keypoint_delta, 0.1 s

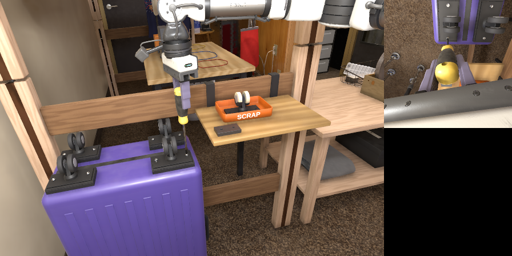R -42 250 598, 1 100 0, -44 1 90, 32. Base. Camera 1101, -3 48 87, 100 7 0

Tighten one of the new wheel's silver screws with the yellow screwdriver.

R499499502513501522485501478
